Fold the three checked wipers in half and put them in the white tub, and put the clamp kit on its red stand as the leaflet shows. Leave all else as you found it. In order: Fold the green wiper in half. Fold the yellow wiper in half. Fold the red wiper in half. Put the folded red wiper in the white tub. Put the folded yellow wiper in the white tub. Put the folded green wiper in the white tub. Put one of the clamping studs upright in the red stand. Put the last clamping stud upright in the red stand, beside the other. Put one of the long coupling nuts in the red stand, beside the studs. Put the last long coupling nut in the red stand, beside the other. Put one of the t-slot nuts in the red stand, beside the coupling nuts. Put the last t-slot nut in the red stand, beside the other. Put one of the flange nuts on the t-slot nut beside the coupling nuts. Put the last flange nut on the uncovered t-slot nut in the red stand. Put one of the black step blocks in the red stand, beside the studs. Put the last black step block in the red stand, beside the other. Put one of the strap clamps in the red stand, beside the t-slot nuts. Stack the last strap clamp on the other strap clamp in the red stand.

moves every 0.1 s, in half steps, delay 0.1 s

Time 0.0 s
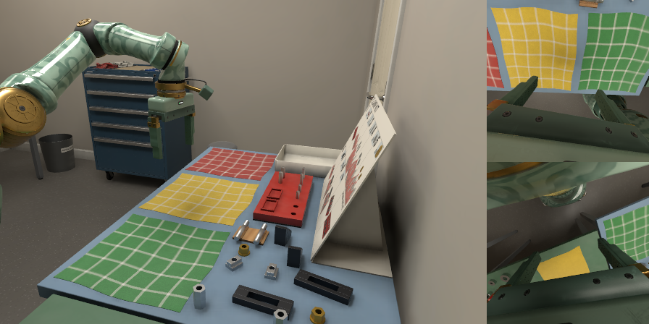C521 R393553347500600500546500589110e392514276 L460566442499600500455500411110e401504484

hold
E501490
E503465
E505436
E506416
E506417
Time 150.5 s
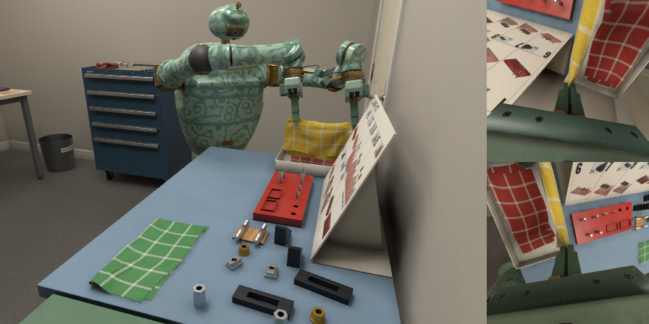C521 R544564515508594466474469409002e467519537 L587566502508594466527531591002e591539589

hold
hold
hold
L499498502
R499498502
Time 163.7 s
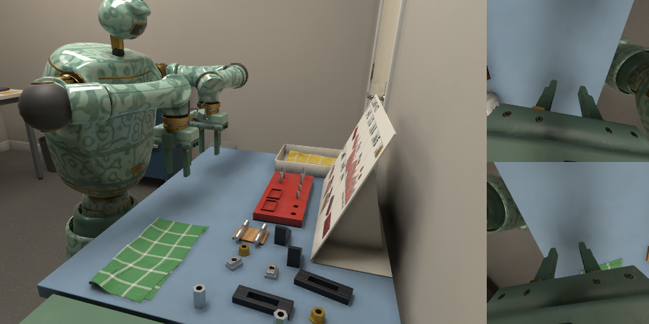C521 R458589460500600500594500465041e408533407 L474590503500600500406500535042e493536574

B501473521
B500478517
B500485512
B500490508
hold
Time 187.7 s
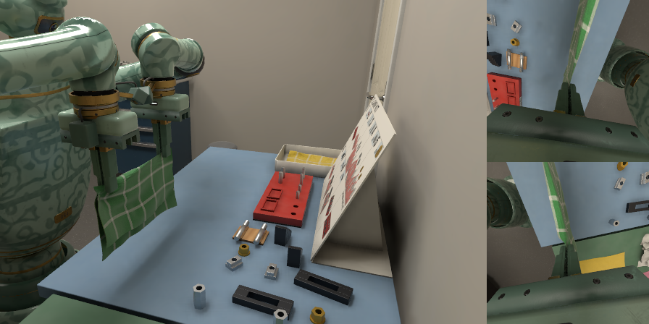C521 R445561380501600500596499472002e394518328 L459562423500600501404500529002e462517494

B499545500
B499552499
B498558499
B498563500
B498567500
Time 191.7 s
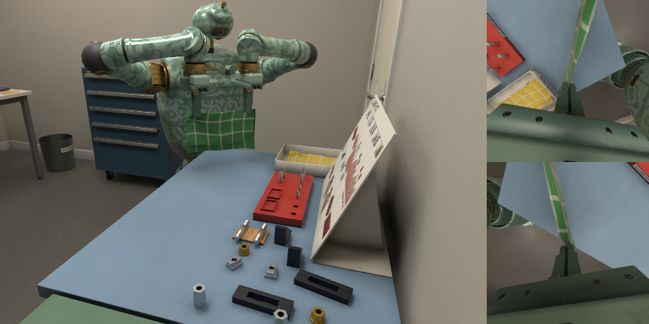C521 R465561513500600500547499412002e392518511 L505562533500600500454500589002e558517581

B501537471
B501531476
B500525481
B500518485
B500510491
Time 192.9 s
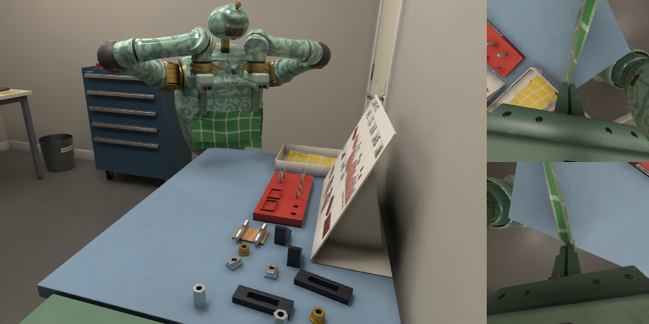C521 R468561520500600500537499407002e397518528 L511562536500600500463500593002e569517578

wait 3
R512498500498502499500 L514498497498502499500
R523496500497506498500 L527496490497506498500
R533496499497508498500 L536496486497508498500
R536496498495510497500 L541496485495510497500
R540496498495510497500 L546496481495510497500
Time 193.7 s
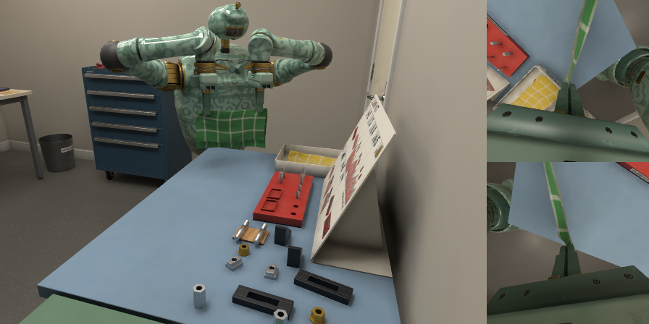C521 R473561520501600498534498406002e400518527 L515562534501600498466502594002e572518579

R543496498495512497500 L549496480493512496500
R546496497493512496500 L552496479493512496500
R549496499493512496500 L554496479494512494500
R552496498493514496500 L557496478494512494500
R555496498491514495500 L560496477491514495500
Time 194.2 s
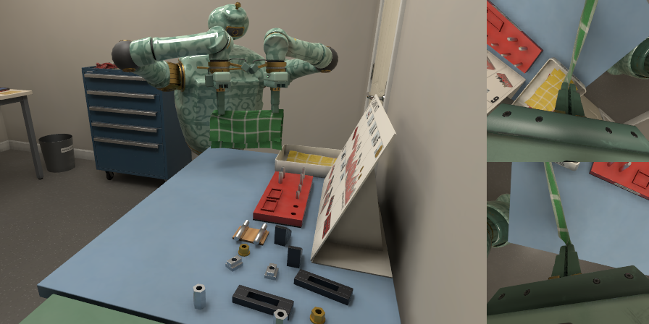C521 R485560519504600493524492403002e411517525 L529561529504600493477508597002e578521582

R558498497491514495500 L562496474491514495500
R559498498491514495500 L562498474491514495500
R560500496491514495500 L562498474491514495500
R560500496491514495500 L562500474491514495500
R560502496491516495500 L563500472491514495500
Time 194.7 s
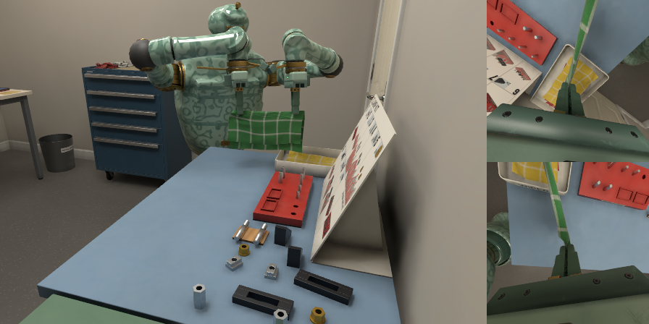C521 R500560518506599485510485402002e425516524 L545561522506599486490515598002e584526585

R561502499491516495500 L563502472491514495500
R562502497491514495500 L562502474492516493500e511534504
R562504497492514493500 L562504474492516493500e510534503
R560506496492514493500 L559506475491514495500
R558506497493514496500 L556506475491512495500
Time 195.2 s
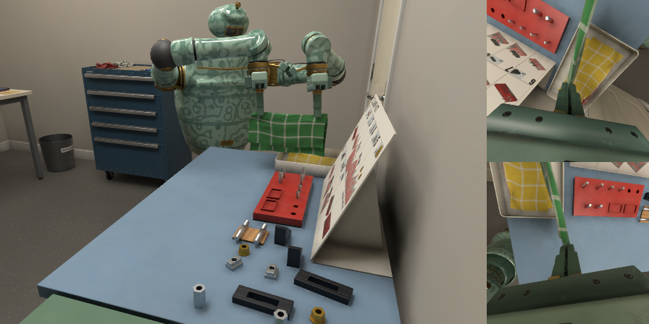C521 R517561517508597478495478403002e440516526 L562562514508597478505521598002e588534587

R557504499493514496500 L554504476491512495500
R555506498493512496500 L553504478491512495500
R551506496491512495500 L549506480493512496500
R549506496493512496500 L544506480493512496500
R545504499493510496500 L542506481493510496500
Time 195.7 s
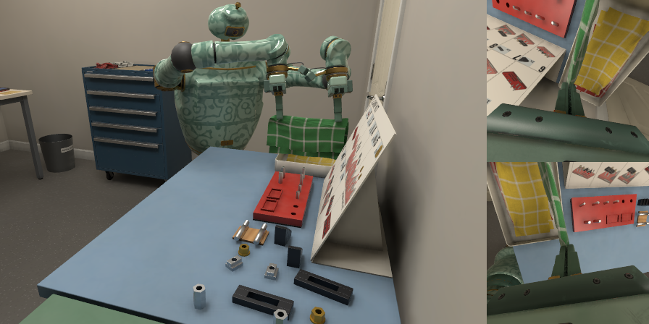C521 R532563516508595471483473405002e455518531 L577564508508596471517527595002e589540588

R540504498493508496500 L538504483493508496500
R536504498495508497500 L531502486495508497500
R532504498497508498500 L528502489496508495500
R517502499 L516500493
R504500500 L505500499
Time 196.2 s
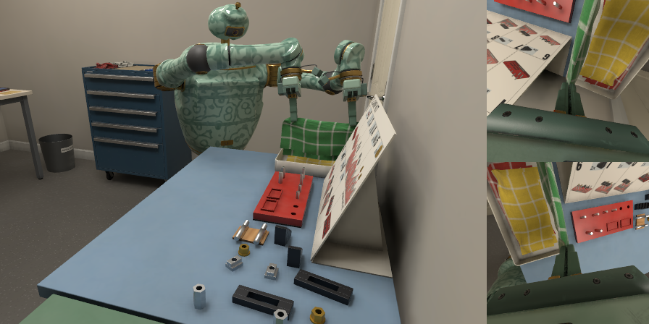C521 R543564516508594467474470408002e466519537 L586565503508594467526530592002e589542588

hold
hold
hold
hold
R499508502 L499508502
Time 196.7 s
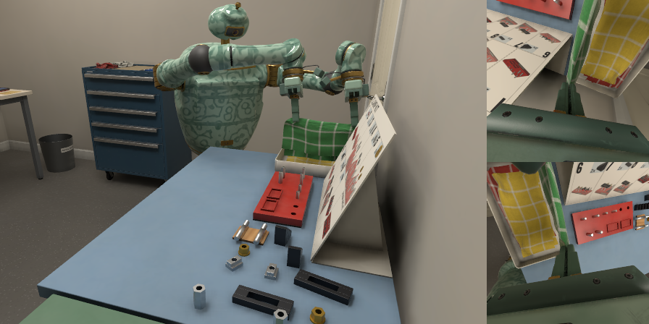C521 R544565516508594466474469409002e467520537 L587566503509594466527531591002e589543588

R499516502 L499516502499500502500
R499522502 L500522500
R501520503 L499520502
R500520504 L500520504
R500520507 L501520505
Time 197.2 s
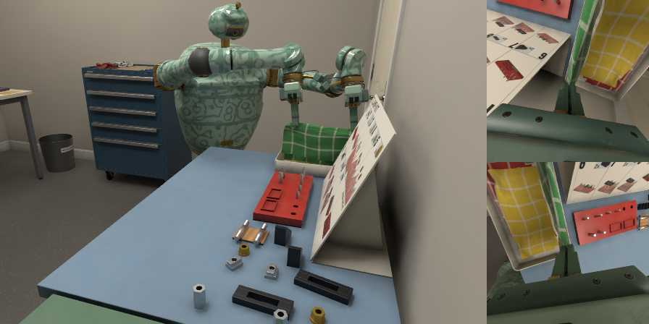C521 R544569516508594466474469409002e467522536 L587570503508594466526531591002e590545589

R500520507 L501518505
R502520508 L502518508
R501520510 L502520513
R502518513e502520497 L502518513
R504518514e501518498 L502518513
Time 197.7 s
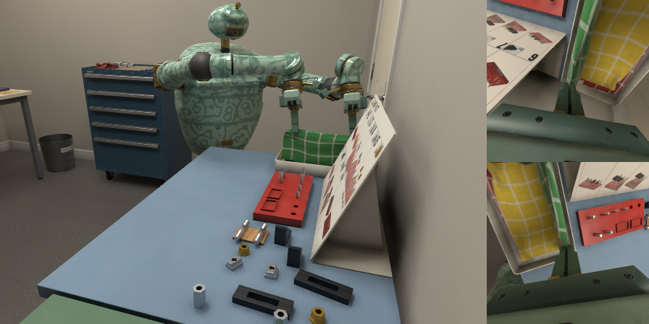C521 R544575517508594466474469409002e467525535 L588576505508594466526531591002e592549591

R502520515 L503520514
R504520516 L504518516
R505518519 L505518519
R505520519 L505520519
R505520519 L505520519
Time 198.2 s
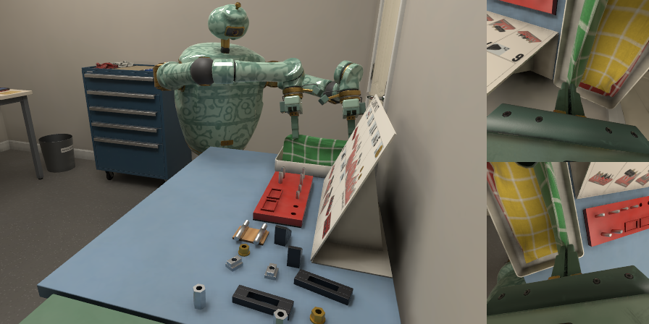C521 R546580521508594466474469409002e468529536 L589581509508594466527531591002e595553595

R505520519 L505520519
R504520521 L504520521
R504522521 L506522522
R506522522501500498500 L506522522
R506522522 L507522520503500499500
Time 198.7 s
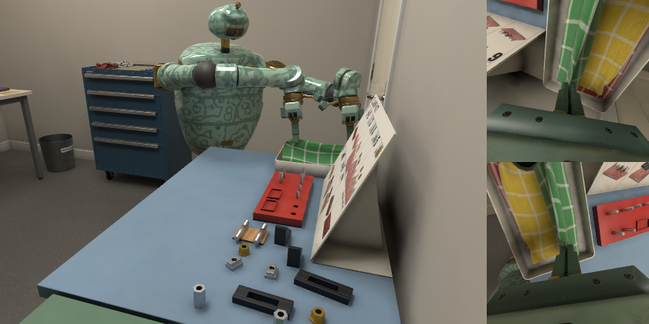C521 R547586526508594466474469409002e470532536 L590587514508594466526531591002e598557601

R504520521 L505520519
R504522521 L504522521
R505522519503500499500 L504522521
R505520519 L505518519503500499500
R505518519 L506518517
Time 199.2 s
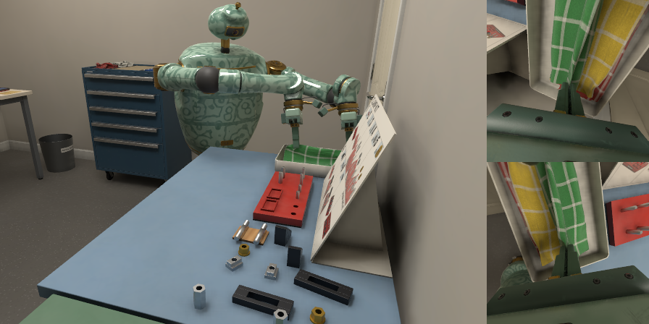C521 R549592532509594467473470408002e472536537 L592593519508594467527530592002e601560606

R503518518 L504518516
R504516516503500499500 L503518518
R504516516 L504516516501500498500
R502516515 L503514514503500499500
R502514513 L503514514
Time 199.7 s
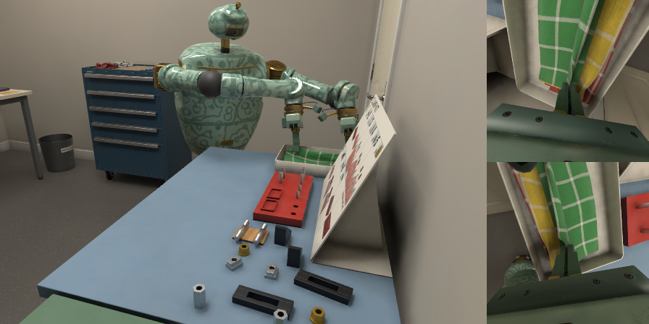C521 R550597536509595469473472408002e474539539 L593598523509594468527529592002e602562610

R503512511503502499500 L503512511503500499500
R503510511 L503510511
R501508510503500499500 L502508508
L501504505501500498500
R499500502
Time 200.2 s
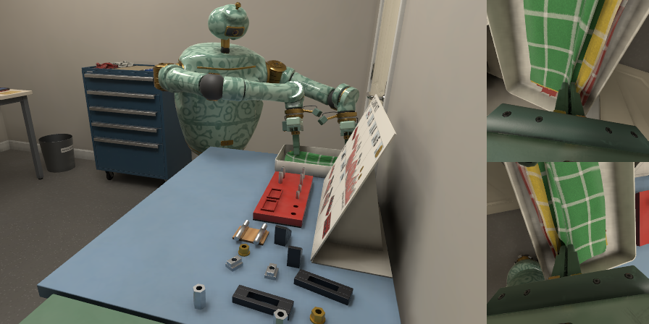C521 R551601539509595470473474407002e475542539 L594602526509595470527527593002e603563613

L497500501
hold
hold
hold
R499498502500500500510 L501496503500502500510
R501496503500500500520 L501494503500502500520
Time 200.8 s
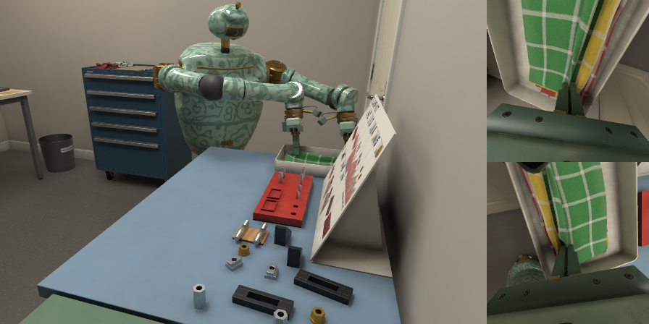C521 R551601539509595471473474407002e475542539 L594602526509595471527526593002e603564612

R500494504 L501492505
R500492504 L501492505
R500490507 L501490505
R501486510 L502486508
R501482510 L503480511
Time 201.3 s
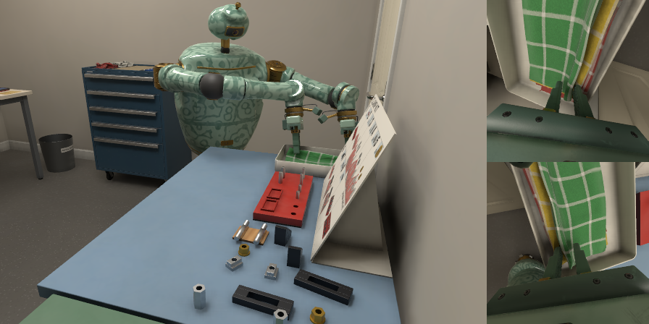C521 R551599540509595471473474407022e475541540 L594600528509595470528526593022e604563613

R501476510500500500505 L501474510502500501505
R499466509501500498500 L498466508503500499500
R500460507503500499504 L498460508504500498504
R499454506504500498500 L498454508505500499500
R496452507505500499500 L499452506505500499503
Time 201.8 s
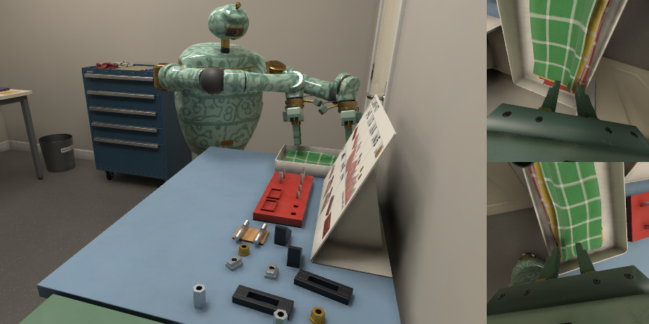C521 R551591542510595472473475407030e475536540 L594592530510596472528524593030e605559614

R495448504505500499500e495478497 L497450505
R497452505 L495452504504500500500
R498470503503500499500 L497470505
R499488502502500501503
R499498502500500500500
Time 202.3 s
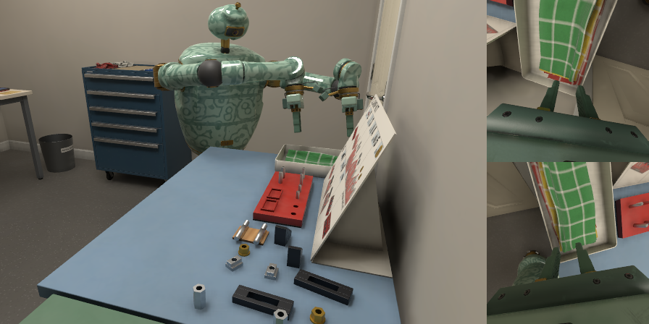C521 R551581543511596475472479406030e474531539 L594581531510596476528521594033e605552611

L500500500
hold
hold
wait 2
R466496491502496501500 L494494515502494501500
R431492480505494503497 L490490529503490502500
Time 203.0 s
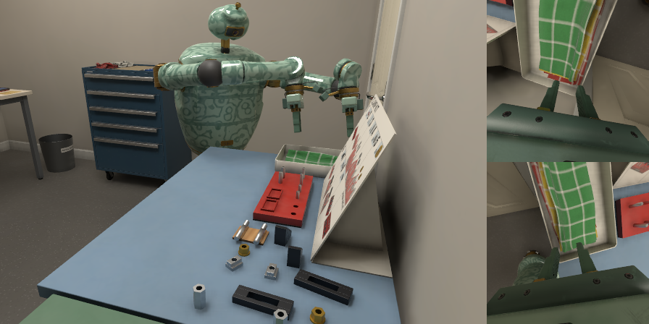C521 R551581543511596475472479406033e474530539 L594582531510596476528521594033e605552611

R413488474505494503500 L487488534503488502500
R414488477504492505500 L489488535505486503500
R416490478506492506500 L489490535504486505500
R416490478506492506500 L489488535504486505500
R414490477506492506500e420500471 L487488534507486504500
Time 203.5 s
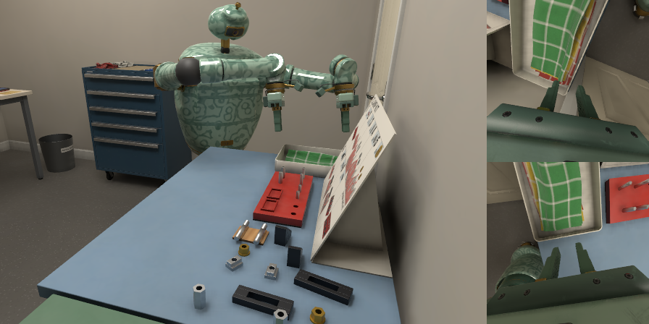C521 R531578537511597479479482404030e455528528 L591579539510597480516519597033e608548616

R416488478505492503500e419502475 L487488534507488504500
R416490478507492504500e419500480 L489490535504488505500
R416490478506492506497 L489490535504486505500
R417490476504492505500 L489488535505486503500
R416488478504492505500 L489488535505488503500
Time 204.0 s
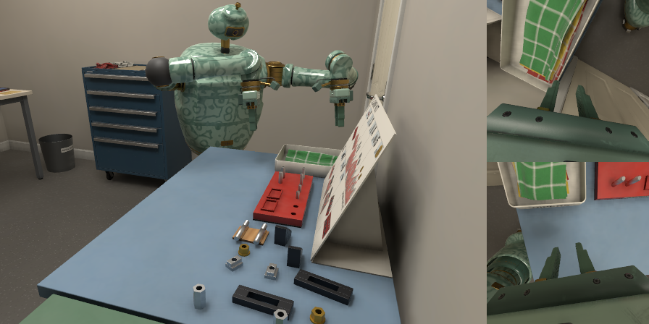C521 R508576531509598485487486402027e433528522 L588577548509598485503515599033e610544621

R414488477504492505500 L487490534504488505500
R417490476506492506500 L489488535504486505500
R416490478507492504500 L489488535507486504500
R416488478505494503497 L488488532507486504500
R415488475504494505497 L487490534504488505500
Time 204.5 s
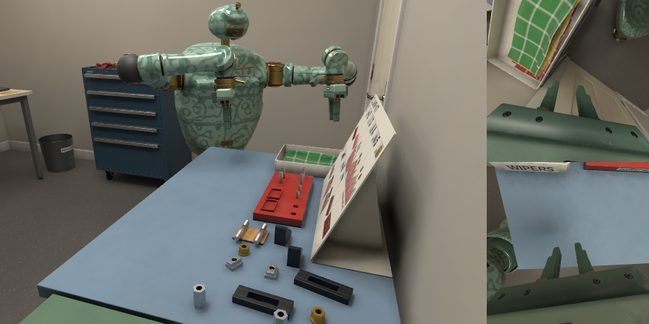C521 R486573524507599490495490401027e411527522 L585573557507599490490511599033e611539626

R417490476504492505500 L489490535504488505500
R419490480505492503500 L489490535505486503500
R418488477505492503500 L487488534505486503500
R415488475506492506500 L487488534504486505500
R418488477504492505500 L489490535504488505500
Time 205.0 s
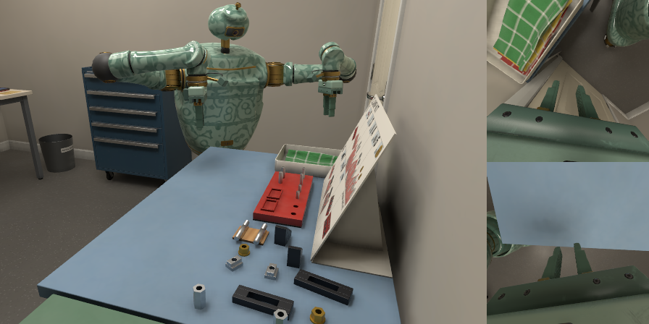C521 R464571518505600494503494400024e390526529 L582571566505600494478507597033e612536631

R418490477504492505500 L489490535505488503500
R417490476504492505497 L487488534505486503500
R417490476504492505500 L488488532506486506500
R424490478504494505500 L491490532504488505500
R454492487 L493494519503494502500
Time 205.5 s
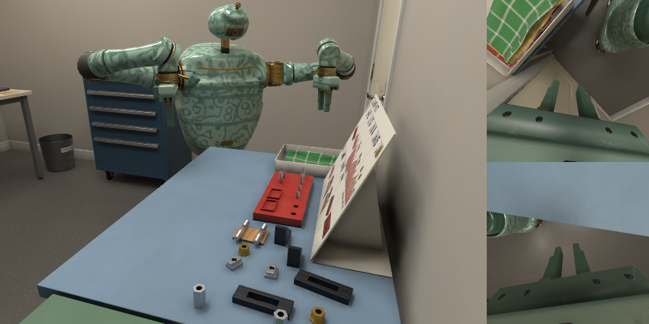C521 R442568511501600499510499401021e374527539 L579568575501600499466502594033e612533637

R482496494 L498498508
hold
R500500500
L499498502
hold
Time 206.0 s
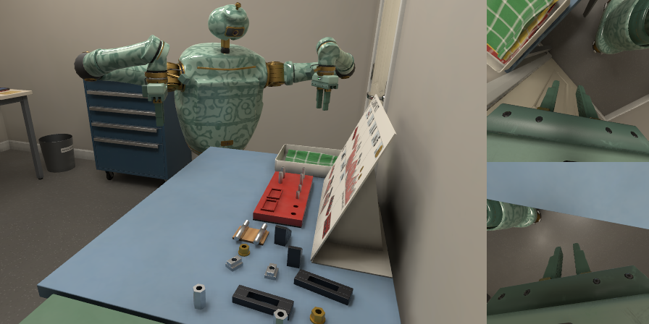C521 R436567509500600500512500401021e372527541 L578567577500600500463500593033e612532638

hold
hold
L495508476500486500503
L492518451500472500506
L491524441500468500500
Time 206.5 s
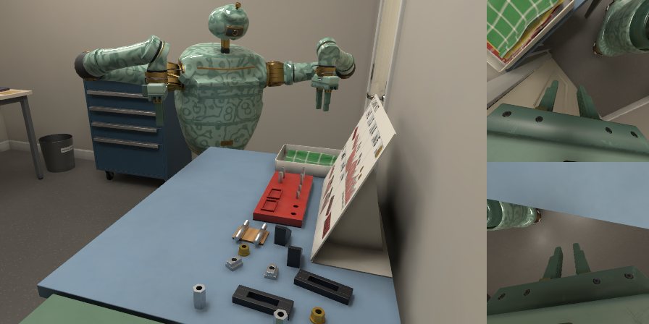C521 R436567509500600500511500401021e372527541 L577568574501600500457500590039e612532636

L491524441499470502503
L490524443497468501500
L490524443497468501503
L491524441500468500500
L491522441500468500503
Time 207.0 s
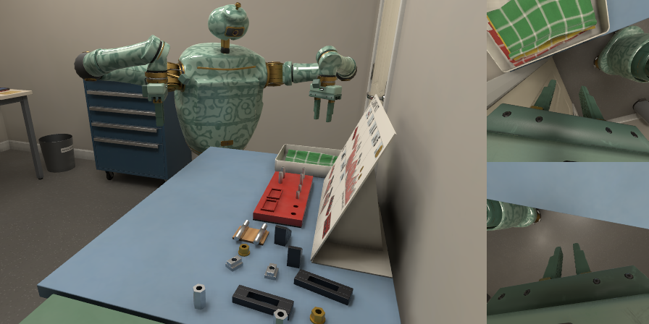C521 R436567509500600500511500401021e372527541 L575575558500600501433500574045e610533622

L490522443497468501500
L491524441497468501503
L491524441497468501500
L491524441498468499504
L491526444498468499500
